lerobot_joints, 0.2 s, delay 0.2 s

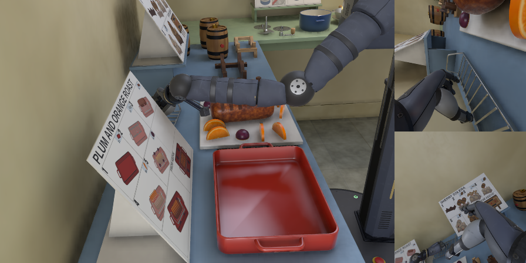R joints 38 67 -12 140 -124 59 -67, 480 -179 429, 42 84 -35, 90 -43 5, 96, tips 15 -12 123, 21 106 124, 4 106 125, -13 107 122, -28 104 102. L joints 45 21 -22 54 73 -57 -112, 731 223 46, 67 0 -74, 0 100 0, 58, tips 15 3 125, 15 -96 125, 6 -44 74, -10 -41 66, -21 -39 60. Torso joints 766. Base. Camera 412 1250 591, 15 -86 -50, -99 -14 -6
{"right_j1.pos": 37.9, "right_j2.pos": 67.1, "right_j3.pos": -12.1, "right_j4.pos": 140.4, "right_j5.pos": -124.5, "right_j6.pos": 58.8, "right_j7.pos": -66.9, "right_grip.pos": 100, "right_thumb_x.pos": 14.9, "right_thumb_y.pos": -12.0, "right_thumb_z.pos": 123.1, "right_index_x.pos": 21.1, "right_index_y.pos": 105.6, "right_index_z.pos": 124.2, "right_middle_x.pos": 3.9, "right_middle_y.pos": 106.3, "right_middle_z.pos": 125.3, "right_ring_x.pos": -12.5, "right_ring_y.pos": 106.7, "right_ring_z.pos": 121.6, "right_little_x.pos": -28.1, "right_little_y.pos": 104.4, "right_little_z.pos": 102.2, "left_j1.pos": 44.7, "left_j2.pos": 21.4, "left_j3.pos": -21.9, "left_j4.pos": 54.0, "left_j5.pos": 72.6, "left_j6.pos": -57.4, "left_j7.pos": -112.5, "left_grip.pos": 60, "left_thumb_x.pos": 14.9, "left_thumb_y.pos": 2.8, "left_thumb_z.pos": 124.6, "left_index_x.pos": 15.3, "left_index_y.pos": -96.5, "left_index_z.pos": 125.4, "left_middle_x.pos": 6.1, "left_middle_y.pos": -43.6, "left_middle_z.pos": 74.2, "left_ring_x.pos": -9.6, "left_ring_y.pos": -40.6, "left_ring_z.pos": 66.0, "left_little_x.pos": -21.4, "left_little_y.pos": -38.9, "left_little_z.pos": 59.7, "t1.pos": 765.8, "forward.pos": 0.0, "left.pos": 0.0, "turn_left.pos": 0.0}

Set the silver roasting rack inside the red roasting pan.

{"right_j1.pos": 37.8, "right_j2.pos": 67.1, "right_j3.pos": -12.0, "right_j4.pos": 140.4, "right_j5.pos": -124.5, "right_j6.pos": 58.8, "right_j7.pos": -66.9, "right_grip.pos": 100, "right_thumb_x.pos": 14.9, "right_thumb_y.pos": -12.0, "right_thumb_z.pos": 123.1, "right_index_x.pos": 21.1, "right_index_y.pos": 105.6, "right_index_z.pos": 124.3, "right_middle_x.pos": 3.9, "right_middle_y.pos": 106.3, "right_middle_z.pos": 125.3, "right_ring_x.pos": -12.6, "right_ring_y.pos": 106.7, "right_ring_z.pos": 121.6, "right_little_x.pos": -28.2, "right_little_y.pos": 104.3, "right_little_z.pos": 102.2, "left_j1.pos": 43.9, "left_j2.pos": 20.1, "left_j3.pos": -21.7, "left_j4.pos": 50.5, "left_j5.pos": 73.3, "left_j6.pos": -55.5, "left_j7.pos": -116.3, "left_grip.pos": 60, "left_thumb_x.pos": 15.0, "left_thumb_y.pos": 2.7, "left_thumb_z.pos": 124.6, "left_index_x.pos": 15.4, "left_index_y.pos": -96.5, "left_index_z.pos": 125.4, "left_middle_x.pos": 6.0, "left_middle_y.pos": -43.7, "left_middle_z.pos": 74.3, "left_ring_x.pos": -9.6, "left_ring_y.pos": -40.6, "left_ring_z.pos": 66.0, "left_little_x.pos": -21.4, "left_little_y.pos": -39.0, "left_little_z.pos": 59.7, "t1.pos": 765.8, "forward.pos": -0.1, "left.pos": 0.0, "turn_left.pos": 0.0}
